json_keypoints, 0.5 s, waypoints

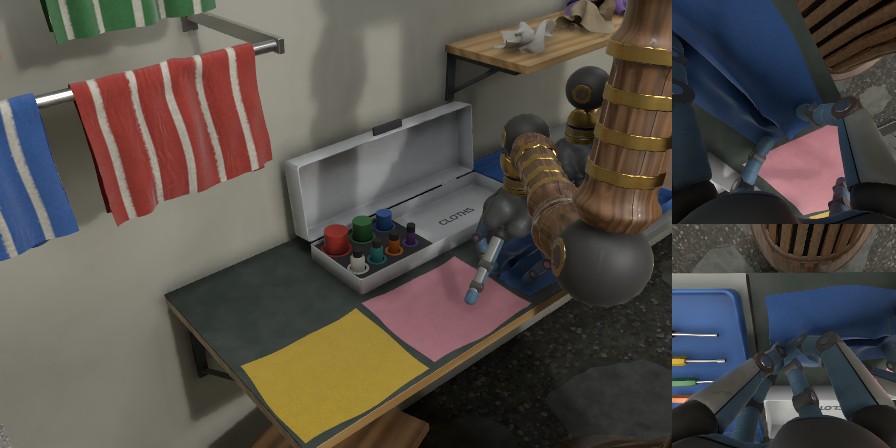R 388 -134 834, 0 0 -100, 71 70 0, 0, tips 0 -6 182, 13 0 171, 1 7 182, -11 2 173. L 374 58 797, 0 0 -100, -98 -18 0, 55, tips 0 38 178, 146 0 157, 0 -37 178, -145 0 159. Base. Camera -261 929 1541, 70 -50 -52, -60 -80 -5
{"right": {"points": [387.8, -134.2, 953.6, 381.1, -140.7, 833.6, 395.3, -126.7, 833.7], "thumb": [0.0, -6.2, 182.0], "index": [13.1, 0.1, 170.9], "middle": [0.7, 6.9, 182.5], "ring": [-11.4, 1.8, 173.0]}, "left": {"points": [373.9, 58.5, 917.3, 336.9, 51.3, 797.3, 411.0, 65.0, 797.3], "thumb": [0.0, 37.9, 177.7], "index": [146.1, 0.0, 157.2], "middle": [-0.1, -37.0, 177.5], "ring": [-144.8, -0.1, 158.7]}, "base": [0.0, 0.0, 0.000]}

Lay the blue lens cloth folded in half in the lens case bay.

{"right": {"points": [387.8, -134.2, 953.9, 381.1, -140.8, 833.8, 395.3, -126.7, 833.9], "thumb": [0.0, 21.2, 165.5], "index": [3.1, 0.2, 164.6], "middle": [-0.2, -30.1, 158.3], "ring": [5.5, 0.4, 161.6]}, "left": {"points": [378.1, 58.8, 914.8, 300.8, 44.2, 794.7, 455.7, 72.9, 794.9], "thumb": [0.0, 72.0, 177.7], "index": [146.2, 0.0, 157.1], "middle": [-0.1, -83.1, 175.5], "ring": [-145.6, -0.1, 158.0]}, "base": [0.0, -0.1, 0.000]}
